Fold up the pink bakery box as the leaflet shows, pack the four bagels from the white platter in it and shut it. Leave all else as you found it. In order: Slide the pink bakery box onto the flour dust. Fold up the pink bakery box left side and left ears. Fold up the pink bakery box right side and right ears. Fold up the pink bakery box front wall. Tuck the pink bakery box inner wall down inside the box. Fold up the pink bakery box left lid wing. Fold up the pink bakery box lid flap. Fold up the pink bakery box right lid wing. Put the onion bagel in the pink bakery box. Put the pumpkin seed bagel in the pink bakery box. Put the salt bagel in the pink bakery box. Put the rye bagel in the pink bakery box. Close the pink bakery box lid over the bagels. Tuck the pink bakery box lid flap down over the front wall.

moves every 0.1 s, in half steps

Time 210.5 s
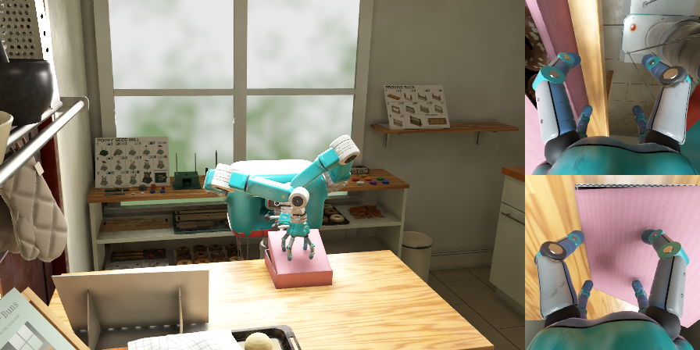C515 R537694682500600500554500584098t500444624i557500623m500556623r444500623e469627702 L531705741502600492416506554102t500557623i560500622m500442624r442500623e584606736

R491504546 L500448508
R493506534 L503446494
R495502520i501500499 L508452480
R498498509 L516462471497500500500
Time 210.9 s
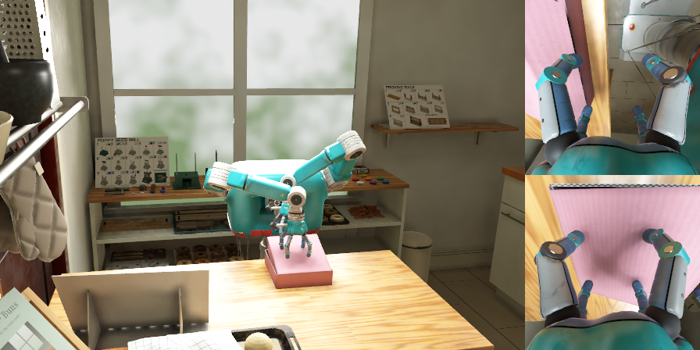C515 R536695688500600500554500584098t500444624i558500623m500556623r444500623e466626702 L532695739501600493416505554102t500557623i558500623m500442624r442500623e591602739

Ri499500500 L513478480
L504492493499500499500
L499498501
Ri498500500
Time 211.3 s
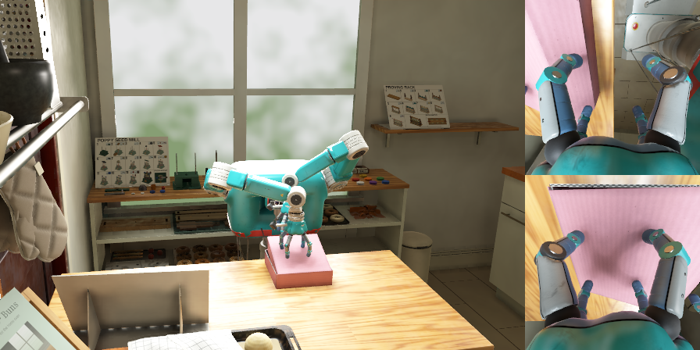C515 R536695688500600500554500584098t500444624i557500623m500556623r444500623e466626702 L533694737502600491416506554102t500557623i558500623m500442624r442500623e594601740

hold
Ri498500500
R501498501
R501500501
Ri499500501
